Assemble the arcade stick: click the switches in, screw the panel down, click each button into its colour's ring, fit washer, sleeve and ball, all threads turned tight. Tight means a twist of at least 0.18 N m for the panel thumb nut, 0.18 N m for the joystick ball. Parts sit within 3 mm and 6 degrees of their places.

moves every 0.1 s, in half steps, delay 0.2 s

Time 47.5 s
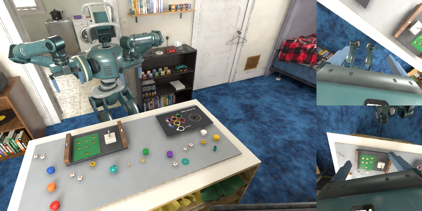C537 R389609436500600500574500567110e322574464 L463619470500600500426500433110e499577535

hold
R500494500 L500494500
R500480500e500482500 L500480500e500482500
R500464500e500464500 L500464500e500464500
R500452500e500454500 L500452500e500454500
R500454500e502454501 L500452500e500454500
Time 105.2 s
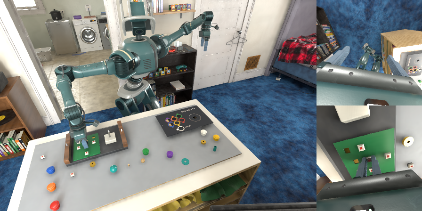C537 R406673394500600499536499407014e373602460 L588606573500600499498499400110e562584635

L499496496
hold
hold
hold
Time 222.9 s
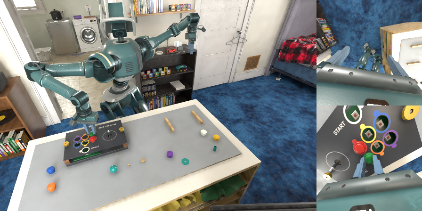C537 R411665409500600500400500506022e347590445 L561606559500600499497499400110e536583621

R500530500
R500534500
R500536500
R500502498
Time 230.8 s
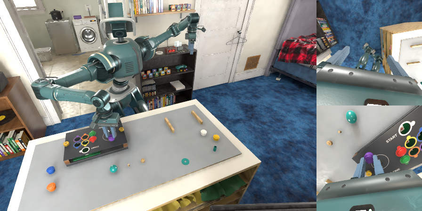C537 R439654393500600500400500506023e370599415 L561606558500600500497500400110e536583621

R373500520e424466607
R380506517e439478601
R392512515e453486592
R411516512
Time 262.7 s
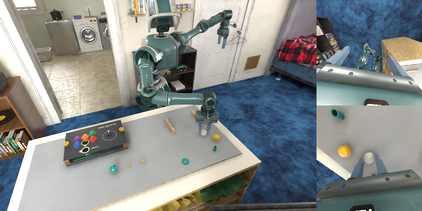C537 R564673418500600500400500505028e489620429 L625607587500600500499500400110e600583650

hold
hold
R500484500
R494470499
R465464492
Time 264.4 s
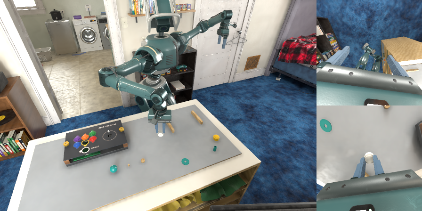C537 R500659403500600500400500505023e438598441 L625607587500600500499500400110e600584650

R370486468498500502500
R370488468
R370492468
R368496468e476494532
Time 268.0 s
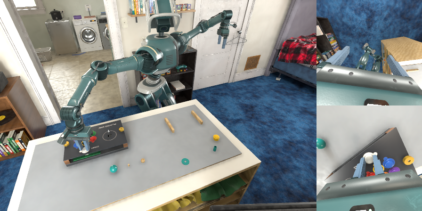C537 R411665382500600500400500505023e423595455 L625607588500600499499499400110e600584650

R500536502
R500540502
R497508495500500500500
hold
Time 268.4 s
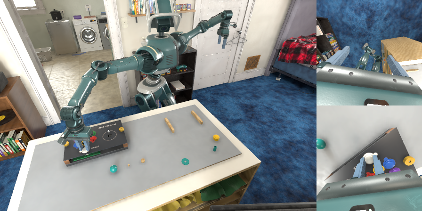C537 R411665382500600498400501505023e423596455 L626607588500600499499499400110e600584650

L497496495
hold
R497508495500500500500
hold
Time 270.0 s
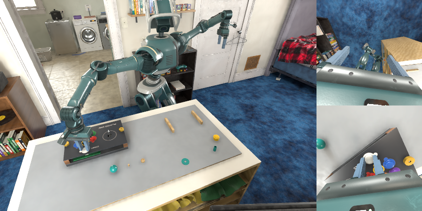C537 R411665382501600500400501505023e423595455 L625607587500600500499500400110e600584650

hold
R500496498
R500482498
R511470498500500500504
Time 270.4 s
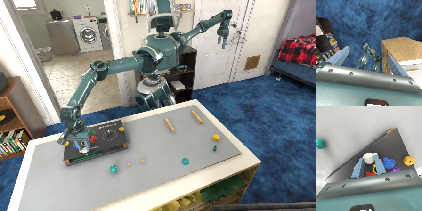C537 R411665382501600500400501505030e423595455 L625607587500600500499500400110e600584650

R544470506
R581480512
R611492518
R627498519e497490508
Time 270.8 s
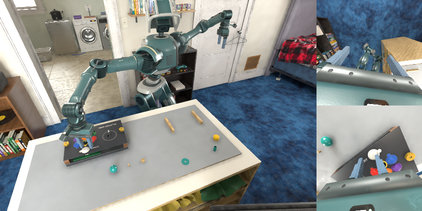C537 R417660382501600500400501505034e422593456 L625607587500600500499500400110e600584650

R635502520
R633504520
R632504522
R632504522
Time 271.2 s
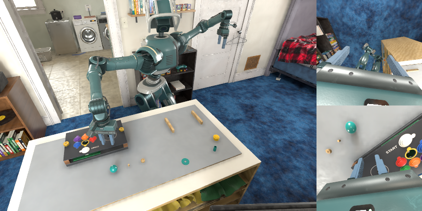C537 R443659386500600499400500505034e421590458 L625607587500600500499500400110e600584650

R632506522
R633508520e534528459
R633508520
R633508520
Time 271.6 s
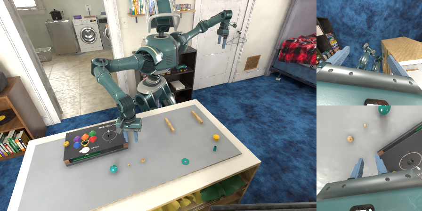C537 R471660391500600499400500505034e426590452 L625607587500600500499500400110e600584650

R630508521
R630508521
R631508519
R631510519502500498500
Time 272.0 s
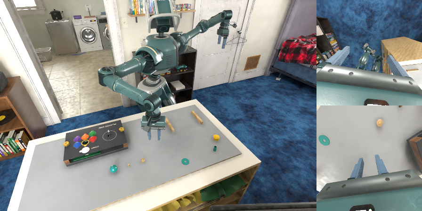C537 R499662395500600499400500505034e437598442 L625607587500600500499500400110e600584650

R631510519
R633508520e604538466
R633508520e610530473
R633508520e617532482
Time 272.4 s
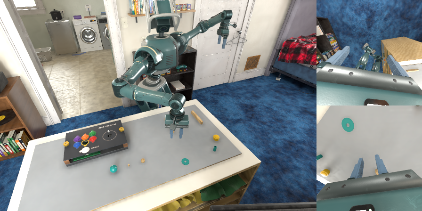C537 R523663398500600500400500505034e455608432 L625607587500600500499500400110e600584650

R630510521e617530493
R629508519
R621506518
R611508518
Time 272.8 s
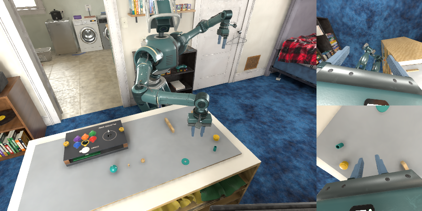C537 R554665403500600500400500505034e480615428 L625607587500600500499500400110e600584650

R591508512
R568510508
R538518505
R516520503
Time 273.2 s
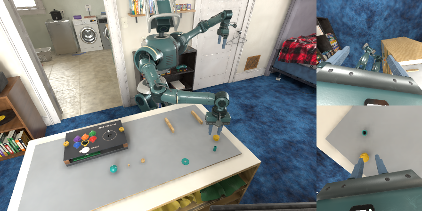C537 R574666406500600500400500505034e503617431 L625607587500600500499500400110e600584650

R502514500
hold
hold
hold
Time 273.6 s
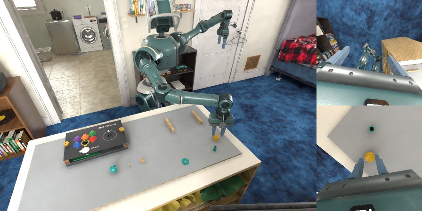C537 R579670407500600500400500505034e508618433 L625607587500600500499500400110e600584650

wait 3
R500508502
R499516504
R499520504
R499516504
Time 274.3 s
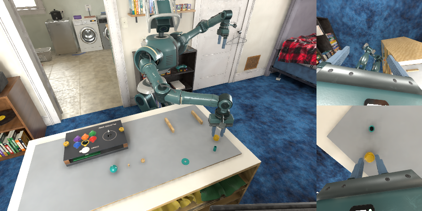C537 R579671407500600499400500505034e508618433 L625607587500600500499500400110e600584650

R500510502
hold
hold
R500500500500500500466
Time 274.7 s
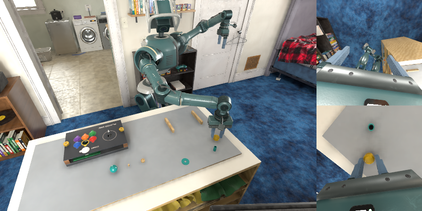C537 R579674408500600499400500505034e507620433 L625607587500600500499500400110e600584650

hold
hold
hold
hold
hold
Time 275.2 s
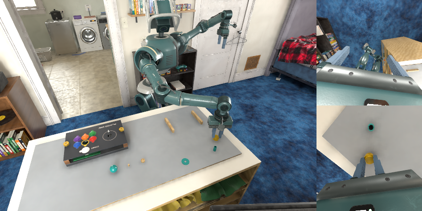C537 R579674408500600499400500505023e507620433 L625607587500600500499500400110e600584650

R500484500
R494468499
R462460497
R422466494
R388472490502500500500
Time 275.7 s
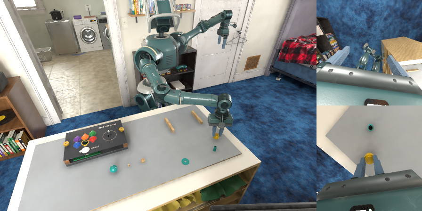C537 R578669408500600499400500505023e507618433 L625607587500600500499500400110e600584650

R372476489
R364478490502500502500
R362478489
R362480489
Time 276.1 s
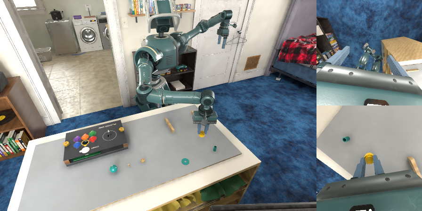C537 R558664406501600499400501505023e485616428 L625607587500600500499500400110e600584650

R364480490
R364478490
R364478490
R364478488
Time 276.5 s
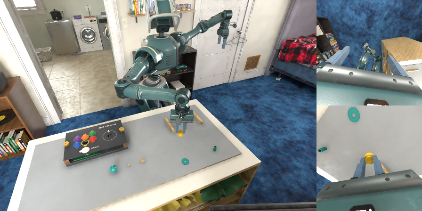C537 R529660404500600499400500505023e459609431 L625607587500600500499500400110e600584650

R364478488
R364478488e417452564
R364478488e424460570
R366478488e435466570
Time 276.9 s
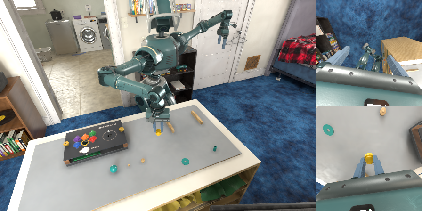C537 R500655401500600500400500505023e437598442 L625607587500600500499500400110e600584650

R364480488e448470564
R364478488e454476563
R364478488e461482560
R364478488498500502500e468488551
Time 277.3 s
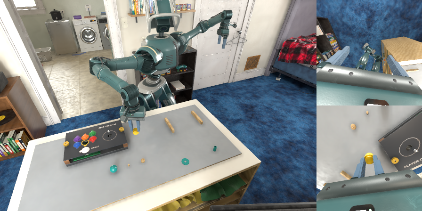C537 R472651399500600500400500505023e423590456 L625607587500600500499500400110e600584650

R364482488e476490542
R366498488e482498531
R370516489e486510520
R376530488
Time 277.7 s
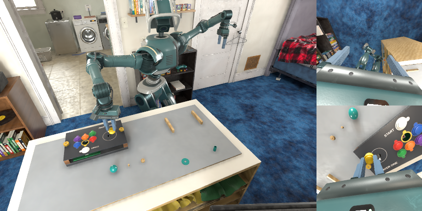C537 R440647396500600500400500505023e416587467 L625607587500600499499499400110e600584650

R386538490
R404536491
R426532493
R456530494
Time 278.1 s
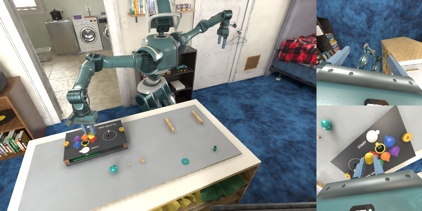C537 R415653394501600500400501505023e414590470 L625607587500600499499499400110e600584650

R482526497
R496516499
hold
hold
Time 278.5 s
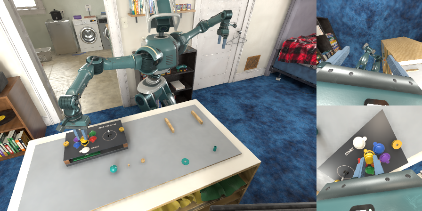C537 R406659394500600500400500505023e414592468 L625607587500600500499500400110e600584650

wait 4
R500502500
R502504500
R502506500
R502508500
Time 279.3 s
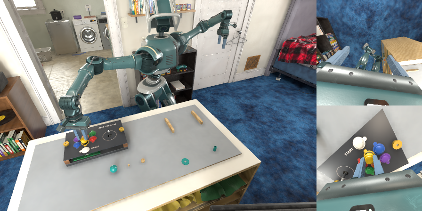C537 R407659394500600500400500505023e414593468 L625607587500600500499500400110e600584650

R500510500
R500512500
R500512500
R500512500
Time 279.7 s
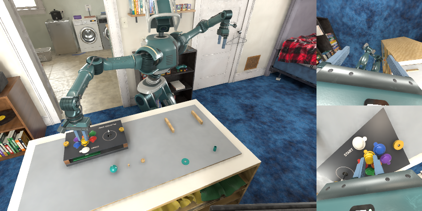C537 R407661394500600500400500505023e414593468 L625607587500600500499500400110e600584650

R500512500
R500512500
R500512500
R500510500
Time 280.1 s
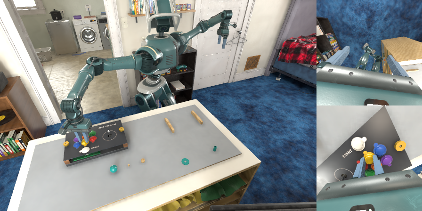C537 R407663394500600500400500505023e414594468 L625607587500600500499500400110e600584650

R500510500
R500514500
R500518500
R500522500
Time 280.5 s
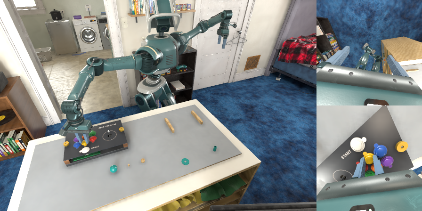C537 R407665394500600500400500505023e414594467 L625607587500600499499499400110e600584650

R500528500e498518498
R500532500e500514500
R500536498e503510496
R500540500e501514494
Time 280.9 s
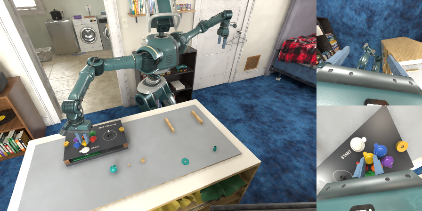C537 R407665394500600499400500505023e414595467 L626607588500600499499499400110e600584650

R500544500
R499508496502500498500 L495498493
hold
hold
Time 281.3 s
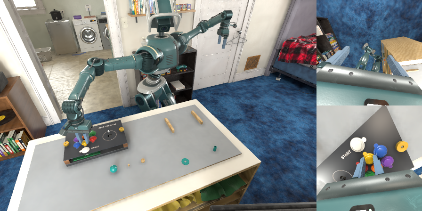C537 R407665394500600498400500506023e414596467 L626607588500600499499499400110e600584650

hold
hold
L499498496
R498502498500500500500
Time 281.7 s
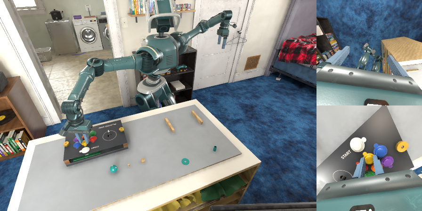C537 R407665394500600500400500506023e415596467 L625607588500600499499499400110e600584650

hold
hold
hold
R500500500500500500500
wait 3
R500500500500500500510
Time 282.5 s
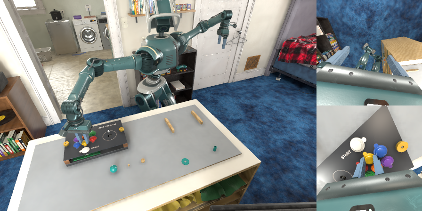C537 R407665394500600500400500505023e414595467 L625607587500600500499500400110e600584650

R500500500500500500507
hold
hold
R496498499
R498486500
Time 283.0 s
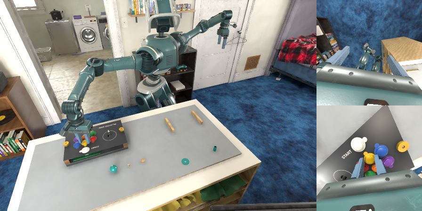C537 R407665394500600500400500505030e415595467 L625607587500600500499500400110e600584650

R506472499500500502518
R536466494
R575474487
R607486481e511494484
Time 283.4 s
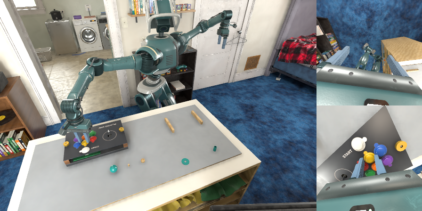C537 R407662394500600500400500506034e414594468 L625607587500600500499500400110e600584650

R626494480
R632502477
R632506477500500498500
R634508477e535518449
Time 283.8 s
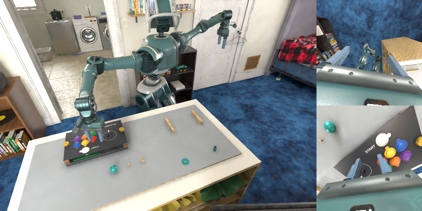C537 R427659390499600500400499505048e417592464 L625607587500600500499500400110e600584650

R632510479
R632512479
R632514479
R632518477
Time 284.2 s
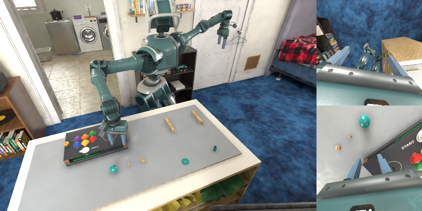C537 R455660385500600500400500505048e424594454 L625607587500600500499500400110e600584650

R630522477
R630522479
R630522479
R630522477
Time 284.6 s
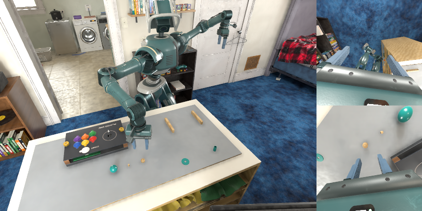C537 R483664381500600500400500506048e438600441 L625607587500600500499500400110e600584650

R630522477e607534460
R624520479e609528469
R611518481e605522478
R592518484e594514486
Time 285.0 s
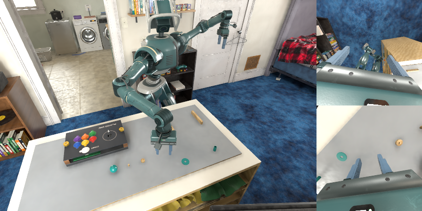C537 R510668376500600500400500506048e459608431 L625607587500600500499500400110e600584650

R572516486e576510493
R542518491e549514499
R519522495e524514502
R502516498e504504501
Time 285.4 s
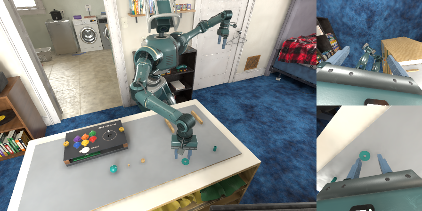C537 R529671373499600500400499506048e479612428 L625607587500600500499500400110e600584650

R500506500
hold
R500500500
hold
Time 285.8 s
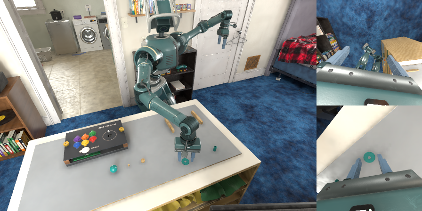C537 R533675372500600500400500505048e482613428 L625607587500600500499500400110e600584650

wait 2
R500508502
R499514504
R499516504
R500512502
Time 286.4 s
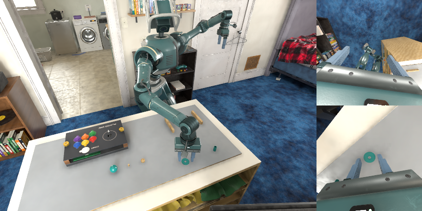C537 R533675372500600500400500505048e482613428 L625607587500600500499500400110e600584650

hold
hold
hold
R500502500
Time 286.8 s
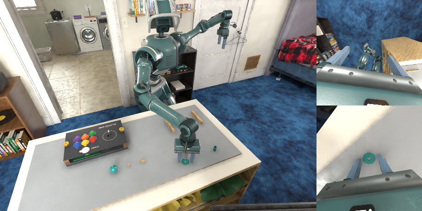C537 R533678373500600500400500505048e482614428 L625607587500600500499500400110e600584650

R500506500
R500510500
R500508500
R500508500
R500500500
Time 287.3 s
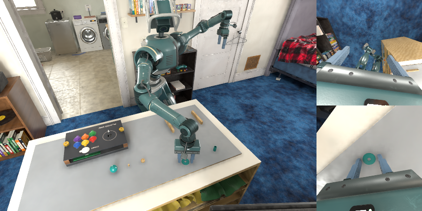C537 R533678373500600500400500505048e482615428 L625607587500600500499500400110e600584650

hold
hold
hold
hold
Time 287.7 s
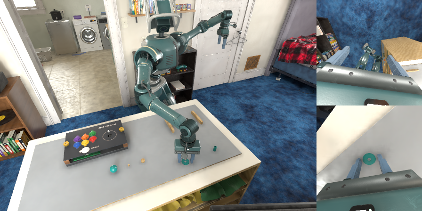C537 R533679373499600500400499505048e482615428 L625607587500600500499500400110e600584650

hold
R500500500500500500460
R500500500500500500460
R500500500500500500460
R500500500500500500463
hold
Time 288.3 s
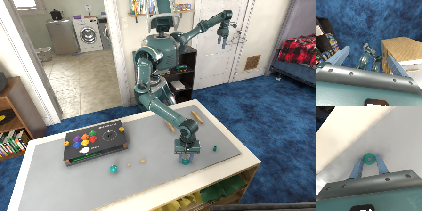C537 R533679373500600500400500505037e482615428 L625607587500600500499500400110e600584650

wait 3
R500484500
R493468503
R463460512
R429460524
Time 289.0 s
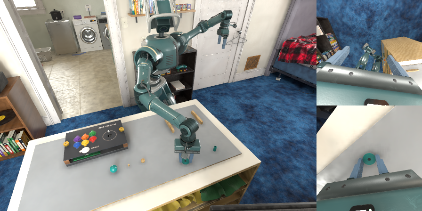C537 R533677373500600500400500505036e482614428 L625607587500600500499500400110e600584650

R396462536
R378466543
R372468546
R370468544
